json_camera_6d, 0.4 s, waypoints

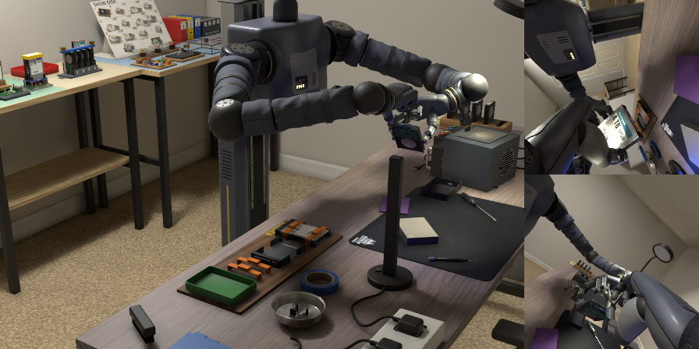R 336 -142 1793, 34 57 75, 48 -79 38, 5, tips 18 33 106, 18 61 108, 6 44 75, -10 40 66, -22 39 60. L 376 -98 1868, -46 71 -53, 85 19 -48, 63, tips 16 -8 125, 24 -86 125, 6 -86 125, -10 -43 56, -22 -42 51. Base. Camera 798, -1 -93 -36
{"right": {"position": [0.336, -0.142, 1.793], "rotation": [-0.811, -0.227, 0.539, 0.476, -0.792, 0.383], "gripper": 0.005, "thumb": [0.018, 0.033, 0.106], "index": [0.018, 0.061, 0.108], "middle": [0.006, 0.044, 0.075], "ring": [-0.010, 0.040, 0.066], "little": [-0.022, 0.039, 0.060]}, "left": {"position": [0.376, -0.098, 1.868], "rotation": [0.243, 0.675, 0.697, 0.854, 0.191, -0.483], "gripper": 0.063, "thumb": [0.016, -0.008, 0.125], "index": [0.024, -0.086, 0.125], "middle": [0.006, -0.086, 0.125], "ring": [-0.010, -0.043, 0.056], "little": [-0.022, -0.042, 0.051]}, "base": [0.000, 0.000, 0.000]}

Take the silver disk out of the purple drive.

{"right": {"position": [0.337, -0.140, 1.796], "rotation": [-0.810, -0.229, 0.540, 0.478, -0.791, 0.381], "gripper": 0.005, "thumb": [0.018, 0.033, 0.106], "index": [0.018, 0.061, 0.107], "middle": [0.006, 0.044, 0.074], "ring": [-0.010, 0.040, 0.065], "little": [-0.021, 0.039, 0.060]}, "left": {"position": [0.373, -0.100, 1.864], "rotation": [0.268, 0.699, 0.663, 0.808, 0.212, -0.550], "gripper": 0.048, "thumb": [0.018, -0.058, 0.110], "index": [0.022, -0.062, 0.122], "middle": [0.005, -0.060, 0.118], "ring": [-0.010, -0.043, 0.056], "little": [-0.022, -0.042, 0.051]}, "base": [0.000, 0.000, 0.000]}
